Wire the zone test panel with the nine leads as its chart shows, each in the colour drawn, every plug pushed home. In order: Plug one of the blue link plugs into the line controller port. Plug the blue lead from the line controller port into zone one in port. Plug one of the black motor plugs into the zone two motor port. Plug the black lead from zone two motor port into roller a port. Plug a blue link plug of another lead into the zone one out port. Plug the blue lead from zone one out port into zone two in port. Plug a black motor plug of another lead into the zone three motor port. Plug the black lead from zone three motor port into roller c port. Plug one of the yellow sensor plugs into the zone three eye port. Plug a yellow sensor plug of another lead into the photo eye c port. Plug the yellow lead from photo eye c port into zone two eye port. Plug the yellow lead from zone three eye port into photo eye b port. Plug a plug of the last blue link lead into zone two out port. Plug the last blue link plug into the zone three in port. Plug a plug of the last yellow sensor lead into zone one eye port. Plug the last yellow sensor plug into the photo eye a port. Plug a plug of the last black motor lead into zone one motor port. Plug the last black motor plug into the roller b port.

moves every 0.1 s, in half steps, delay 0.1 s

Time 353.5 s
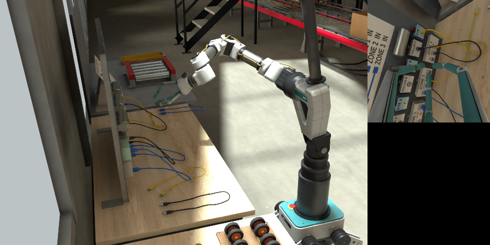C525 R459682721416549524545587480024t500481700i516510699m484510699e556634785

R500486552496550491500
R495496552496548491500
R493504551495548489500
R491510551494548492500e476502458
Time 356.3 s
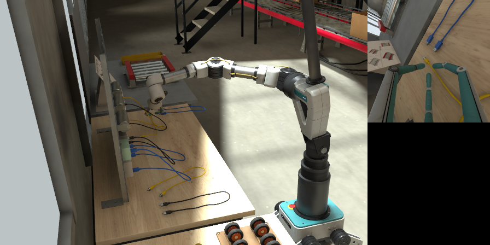C525 R444730789482567572517574435024t500481700i516510699m484510699e540661769

hold
hold
hold
hold
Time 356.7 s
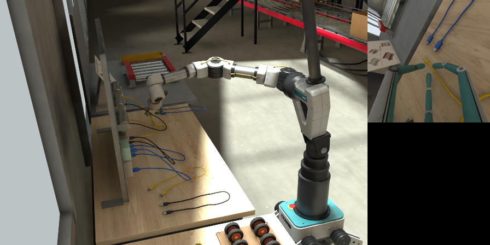C525 R444730789482567572517574435024t500481700i516510699m484510699e540661769

hold
hold
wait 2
R497504514t500502500i499499500m502499500
R491514530t500505498i495497498m506497498
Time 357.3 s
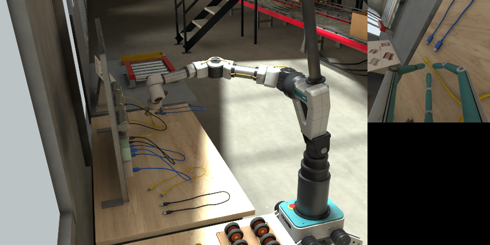C525 R444730789482567572517574435024t500481700i516510699m484510699e540661769

R484524545498502501500t500502500i499499500m502499500
R484530550499502503500
R488530539m498501501
R494528526
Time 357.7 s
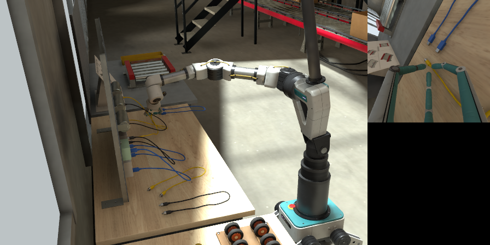C525 R441734796482567572516574435019t500484700i514508699m487508699e539665768

R497528514
R500526506t500503500i498499500m502498500
R503520501t500506500i496498500m504497500
Rm504498500
